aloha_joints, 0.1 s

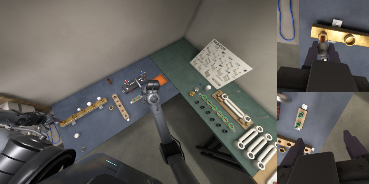R joints 19 -9 -37 84 17 -106 22, 462 33 231, 0 0 -100, 0 -100 0, 94. L joints -12 100 -85 94 7 6 146, 18 653 144, 0 0 -100, 81 -58 0, 25. Torso joints 637. Base. Head 22 69. Camera 212 21 945, 34 14 -93, 37 -93 0
[-0.204, 1.744, -1.479, 1.641, 0.114, 0.099, 2.546, 0.27, 0.338, -0.164, -0.653, 1.467, 0.296, -1.844, 0.382, 1.00, 0.637, 0.000, 0.000, 0.000, 0.382, 1.199]

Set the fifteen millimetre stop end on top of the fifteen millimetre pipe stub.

[-0.203, 1.731, -1.476, 1.630, 0.110, 0.097, 2.545, 0.00, 0.338, -0.164, -0.653, 1.467, 0.296, -1.844, 0.382, 1.00, 0.637, 0.000, 0.000, 0.000, 0.384, 1.199]
